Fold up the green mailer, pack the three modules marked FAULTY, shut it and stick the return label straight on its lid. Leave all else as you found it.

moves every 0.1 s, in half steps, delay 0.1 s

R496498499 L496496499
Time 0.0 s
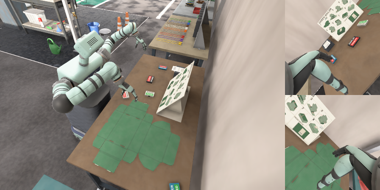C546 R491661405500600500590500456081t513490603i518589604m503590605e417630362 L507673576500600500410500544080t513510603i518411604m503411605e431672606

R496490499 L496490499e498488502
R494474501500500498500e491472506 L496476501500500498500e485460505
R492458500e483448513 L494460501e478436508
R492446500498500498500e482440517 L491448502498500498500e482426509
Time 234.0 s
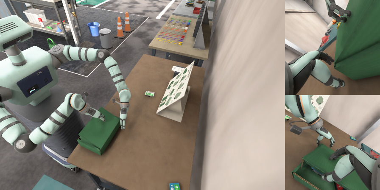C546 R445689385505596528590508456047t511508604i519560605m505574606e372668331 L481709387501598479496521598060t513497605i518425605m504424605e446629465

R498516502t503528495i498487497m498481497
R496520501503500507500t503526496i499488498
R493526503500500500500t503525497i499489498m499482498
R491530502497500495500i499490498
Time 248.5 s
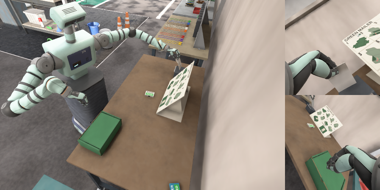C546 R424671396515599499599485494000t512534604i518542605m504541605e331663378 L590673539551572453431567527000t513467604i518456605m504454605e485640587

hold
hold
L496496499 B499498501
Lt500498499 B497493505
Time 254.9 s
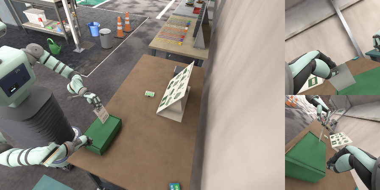C546 R440685339522595522567469567000t512534604i518542605m504541605e348670320 L443674390546571446421561512000t513467604i518457605m504455605e376688481

L487498412498508502500e527458448
L491496435e527456467
L494496468498502502500e518472483
L497496493
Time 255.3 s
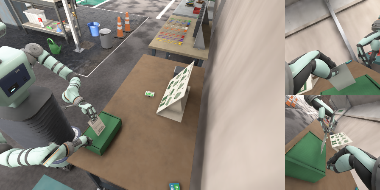C546 R440685339522595522567469567000t512534604i518542605m504541605e348670320 L440674371543570444421560514000t513467604i518457605m504455605e380681468

hold
hold
hold
hold
L499498506
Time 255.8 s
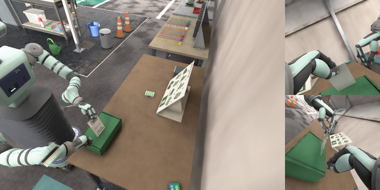C546 R440685339522595522567469567000t512534604i518542605m504541605e348670320 L440674371543570443421560514000t513467604i518457605m504455605e381680467

R499496506 L500498508
hold
hold
hold
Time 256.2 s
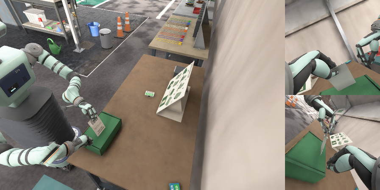C546 R441685340522595522567469567000t512534604i518542605m504541605e348670320 L441674372543570443421560514000t513467604i518457605m504455605e381680468

L509500496503502496500
L518506491507502495500
L523510488507502497500
L520510490507504497500
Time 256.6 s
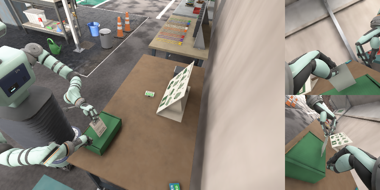C546 R441685340522595522567469567000t512534604i518542605m504541605e348670320 L444676370544571445422561517000t513467604i518457605m504455605e382678467

L511514494
L502520500
L488520508
L479518512
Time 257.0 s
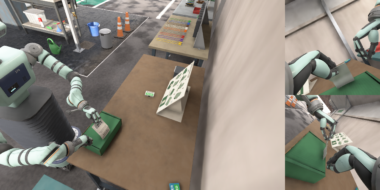C546 R441685340522595522567469567000t512534604i518542605m504541605e348670320 L446681369543572446423561520000t513467604i518457605m504454605e383677465

L477522512
L477530512e487518512
L477534512e487520512
L479534512e486522509
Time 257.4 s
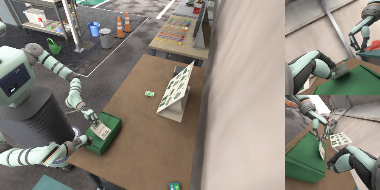C546 R441684340522595522567469567000t512534604i518542605m504541605e348670320 L441687371544572446423561520000t513467604i518457605m504454605e380682468

L480534510e484522509
L480530510e484518507
L482524509e489516506
L486518507e491512504
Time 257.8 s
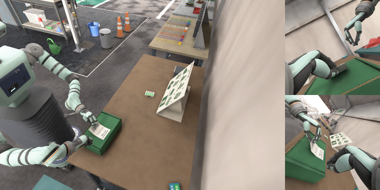C546 R441685340522595522567469567000t512534604i518542605m504541605e348670320 L437695373543572446423561520000t513467604i518457605m504454605e376687471

Le496506501
L495500503m500502499
hold
hold
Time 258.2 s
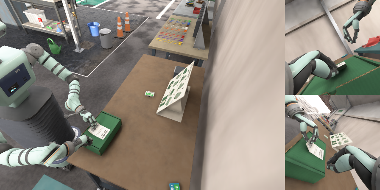C546 R441685340522595522567469567000t512534604i518542605m504541605e348670320 L436697373543572446423561520000t513467604i518457605m503454605e374689472

hold
hold
R514502533500496500500
R532508566500494500500
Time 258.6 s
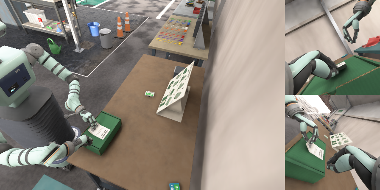C546 R441685340522595522567469568000t512534604i518542605m504541605e348670320 L436697373543572446423561520000t512467604i518457605m503454605e374689472

R542510584500494500500 L499496504
R542512586500494500500
R538524577498494500500
R530534563498494500500
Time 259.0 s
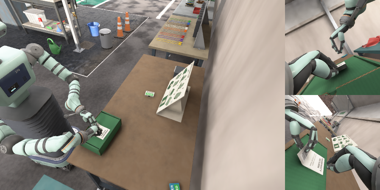C546 R450689358520595523563469571000t512534604i518542605m504541605e356669330 L436697373543572446423561520000t513467604i518457605m503454605e374689472

R515538538500496498500
R501536515
R496532501
R498524500
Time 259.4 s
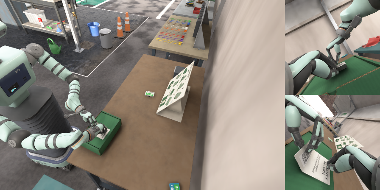C546 R454698364520595524561469572000t512534604i518542605m504541605e360669338 L436697373543572446423561520000t513467604i518457605m503454605e374689472

R498512502
R497508504t502514494i498488495m500496498
R495496505t504525487i497480490m501491495
R489486506t506530481i498476486m501489493
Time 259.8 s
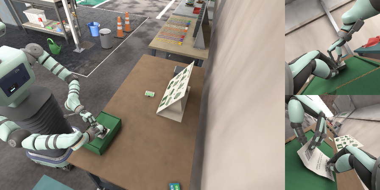C546 R453699364520595524561469572000t512537603i516543605m503540605e360670339 L436697373544572446423561520000t512467604i518457605m503454605e374689472

R480484510t505523486i500481490m502493495
R469490514t504514493i500489495m502496498 Lt501497499m500501500
R473504513t502504498i500497499m501499500
R484516507t501496500i503502501m501501501
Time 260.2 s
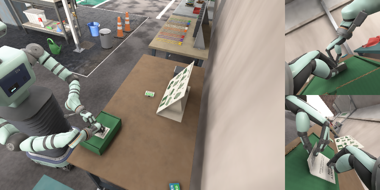C546 R449698367520595524561469572000t509540602i515538604m502540605e356674336 L436697373543572446423561520000t513467604i518457605m503455605e374689472

R493514505t502496500i504503501
R498508502i502502501m500501500
R498508502t500497500m500501501
Rt501503499i500498499m500499500
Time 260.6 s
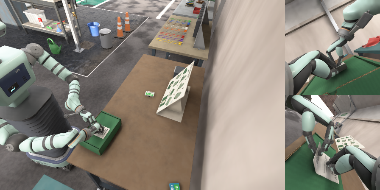C546 R448700367521595524561468572000t511537601i519540605m503541604e355676336 L436697373543572446423561520000t513467604i518457605m503455605e374689472

Rt503516493i498489495m501494498
Rt505526485i497481489m501490495
Rt505526485i499480488 L500496500t501498500
Rm501489494 L502496500t500499500i500501500m500501500
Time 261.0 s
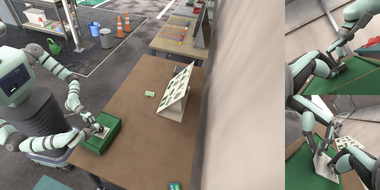C546 R448700367521595524561468572000t510539601i516537603m504541604e355676336 L436697373543572446423561520000t513467604i518457605m503455605e374689472

Rt506526484 L504494501t500501500i500499500m500499500
Rt506526484i499484490 L504494499t500502500i500498500m500498500
Rt507526485i498483490 L504494499t500502500i500497500m500497500
Rt505520489i500488493m500492496 L504494501t500503500i500497500m500497500
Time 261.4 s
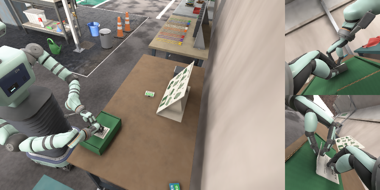C546 R448700367521595524561468572000t510540601i517536603m504541604e355676336 L437696373543572446423561520001t513468604i518456605m503453605e375688471

Rt503512494i500493497m500495498 L504494501t500507500i500493500m500494500
Rt502504497i501498499m500498499 L502494500t500514500i500487500m500489500
Rt502496500i504503501m501501501 L500494502t500516500i500487500m500489500
Rt502496501i505504502 L497494505t500515499
